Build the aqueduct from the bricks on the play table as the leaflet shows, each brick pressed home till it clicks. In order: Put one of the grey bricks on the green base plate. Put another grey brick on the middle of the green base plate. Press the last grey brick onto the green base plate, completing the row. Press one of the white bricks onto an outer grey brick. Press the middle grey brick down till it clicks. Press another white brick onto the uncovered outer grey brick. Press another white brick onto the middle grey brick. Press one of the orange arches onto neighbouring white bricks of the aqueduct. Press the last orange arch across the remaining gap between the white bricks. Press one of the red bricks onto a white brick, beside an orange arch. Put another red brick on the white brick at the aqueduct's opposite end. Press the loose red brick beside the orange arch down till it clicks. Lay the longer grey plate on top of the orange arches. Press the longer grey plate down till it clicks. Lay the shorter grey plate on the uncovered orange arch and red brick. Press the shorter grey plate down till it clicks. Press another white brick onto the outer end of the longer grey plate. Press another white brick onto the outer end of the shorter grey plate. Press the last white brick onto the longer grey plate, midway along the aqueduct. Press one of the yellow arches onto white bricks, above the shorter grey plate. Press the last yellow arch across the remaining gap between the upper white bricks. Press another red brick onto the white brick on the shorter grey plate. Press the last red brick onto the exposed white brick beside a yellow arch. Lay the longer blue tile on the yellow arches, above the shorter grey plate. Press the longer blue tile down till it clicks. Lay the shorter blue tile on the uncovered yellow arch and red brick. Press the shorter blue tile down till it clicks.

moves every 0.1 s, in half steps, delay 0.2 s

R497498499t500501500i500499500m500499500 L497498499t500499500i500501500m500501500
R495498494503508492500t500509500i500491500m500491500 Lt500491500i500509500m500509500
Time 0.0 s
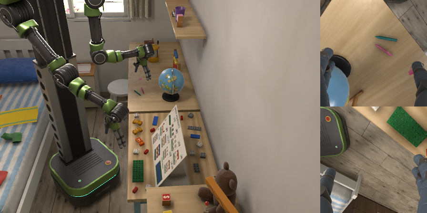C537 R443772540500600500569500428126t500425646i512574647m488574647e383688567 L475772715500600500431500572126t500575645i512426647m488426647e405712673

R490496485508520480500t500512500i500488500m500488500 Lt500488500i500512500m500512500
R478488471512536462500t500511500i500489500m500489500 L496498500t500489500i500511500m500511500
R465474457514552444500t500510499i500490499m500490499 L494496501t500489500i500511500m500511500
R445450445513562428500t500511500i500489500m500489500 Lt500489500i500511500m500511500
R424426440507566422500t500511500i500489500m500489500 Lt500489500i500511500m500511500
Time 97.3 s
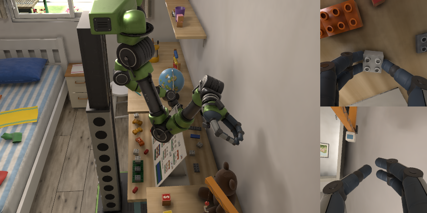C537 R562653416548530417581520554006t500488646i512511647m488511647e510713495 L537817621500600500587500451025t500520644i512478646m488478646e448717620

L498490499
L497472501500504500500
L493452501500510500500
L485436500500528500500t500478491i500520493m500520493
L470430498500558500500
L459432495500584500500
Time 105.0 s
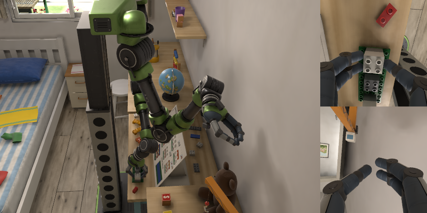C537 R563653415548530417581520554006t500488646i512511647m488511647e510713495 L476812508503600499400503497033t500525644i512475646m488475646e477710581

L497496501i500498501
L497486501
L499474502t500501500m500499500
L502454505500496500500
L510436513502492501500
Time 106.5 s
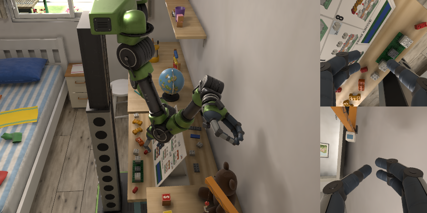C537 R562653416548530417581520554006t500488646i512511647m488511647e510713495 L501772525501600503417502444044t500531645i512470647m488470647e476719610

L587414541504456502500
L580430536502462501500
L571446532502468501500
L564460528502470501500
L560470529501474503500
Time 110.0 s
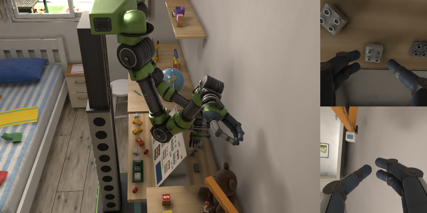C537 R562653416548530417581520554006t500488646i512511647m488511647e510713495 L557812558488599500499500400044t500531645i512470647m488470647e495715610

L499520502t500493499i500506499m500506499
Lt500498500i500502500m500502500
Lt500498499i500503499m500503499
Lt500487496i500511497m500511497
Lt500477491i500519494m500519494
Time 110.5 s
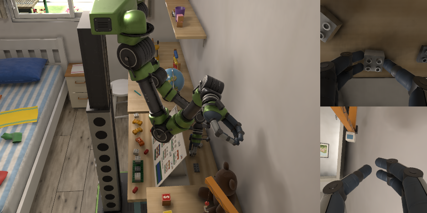C537 R562653415548530417581520554006t500488646i512511647m488511647e510713495 L558817558488599500497500400031t500524645i512476646m488476646e500713608

Lt500473488i500522492m500522492
hold
Lt500476489i500521492m500521492
Lt500476490
L497496501t500477490
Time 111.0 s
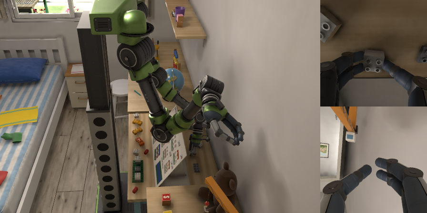C537 R563653415548530417581520554006t500488646i512511647m488511647e510713495 L558818558488599500497500400025t500521644i512479646m488479646e501713608

L497490501
L497478501
L499466502
L498448499500504500500
L493424495500508500500
L490394487500514500500
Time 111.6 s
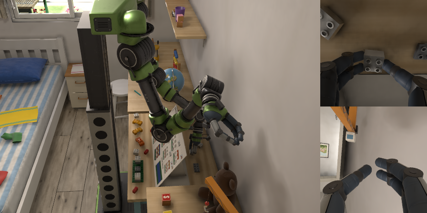C537 R563653415548530417581520554006t500488646i512511647m488511647e510713495 L558815558488599500497499400025t500521644i512479646m488479646e498714609

L486368483502520501500
L482350477502526501500
L479342473502530501500
L475342472502532501500
L472346470500532500500
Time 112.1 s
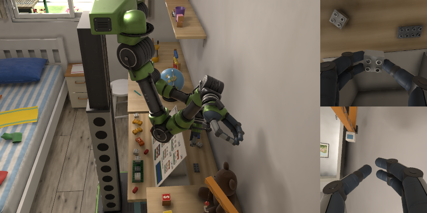C537 R562653416548530417581520554006t500488646i512511647m488511647e510713495 L556790555489599502484500401025t500521644i512479646m488479646e491717612

L469360471500530500500
L466376474500528500500
L464396478502524501500
L463412479501522503500
L461428480501522503500
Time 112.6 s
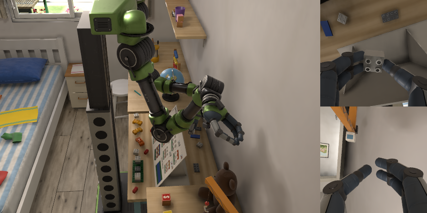C537 R562653415548530417581520554006t500488646i512511647m488511647e510713495 L551764549490599504466500406025t500521644i512479646m488479646e490717610

L459440480499522502500
L454452480500522500500
L447462481500522500500
L439476480500524500500
L433488479500526500500
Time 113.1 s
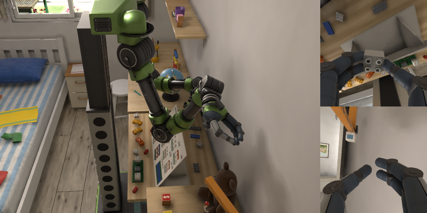C537 R563653415548530417581520554006t500488646i512511647m488511647e510713495 L543749545490599506451501413025t500521644i512479646m488479646e490716607

L431502478500526500500
L432512481500526500500
L432522481500526500500
L431530483500526500500
L427538481500526500500
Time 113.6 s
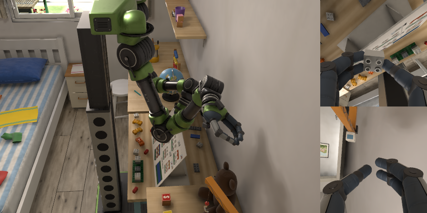C537 R562653415548530417581520554006t500488646i512511647m488511647e510713495 L530747540492599508437501423025t500521644i512479646m488479646e487717607

L423548481500528500500
L416562478500532500500
L408578477500536500500
L400594473499542502500
L395608471499546502500
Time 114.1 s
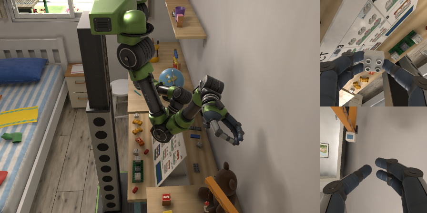C537 R562653415548530417581520554006t500488646i512511647m488511647e510713495 L516755536494599510423502437025t500521644i512479646m488479646e481718608

L393616470500548500500
L394622473500548500500
L396624474500546500500
L398624474498544499500
L406620476498542499500
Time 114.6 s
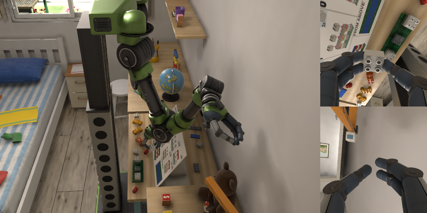C537 R562653415548530417581520554006t500488646i512511647m488511647e510713495 L493780529498599512405502468025t500521644i512479646m488479646e477718608

L419612480497536501500
L441596485497526501500
L462578492497516501500
L477554497498510499500
L489530500
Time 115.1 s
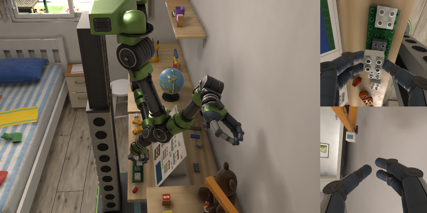C537 R562653415548530417581520554006t500488646i512511647m488511647e510713495 L477803524501599512400502493025t500521644i512479646m488479646e475717599

L495512502500502500500
Lt500478491
hold
hold
L497502501
L498506499501498498500
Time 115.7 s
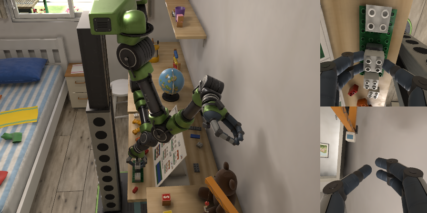C537 R562653416548530417581520554006t500488646i512511647m488511647e510713495 L475808524502599512400502496025t500521644i512479646m488479646e475715595

L500508500
L500508500
L499508502500500500500
L498508504
L498510504
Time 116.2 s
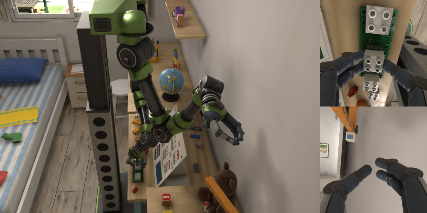C537 R562653415548530417581520554006t500488646i512511647m488511647e510713495 L475810524502599512400503495025t500521644i512479646m488479646e476715594

L499512502
L497514503
L498516504
hold
L498512504
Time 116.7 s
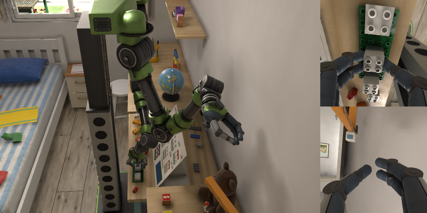C537 R562653416548530417581520554006t500488646i512511647m488511647e510713495 L475811524502599512400502495025t500521644i512479646m488479646e476715592

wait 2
Lt500475489
hold
L498508504t500487496i500511497m500511497
L499502502t500501500i500501500m500501500
L499500502t500502500i500499500m500499500
Lt500502500i500498500m500498500
Lt500503500i500496500m500496500
Lt500505500i500494500m500494500
Lt500507501
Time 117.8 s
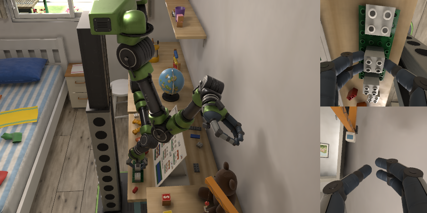C537 R563653415548530417581520554006t500488646i512511647m488511647e510713495 L475812524502599512400502495030t500524644i512477646m488477646e476715592

Lt500504501i500496500
L497496501t500502501m500498500
L497486501t500501501
L497474501m500499501
L499456506
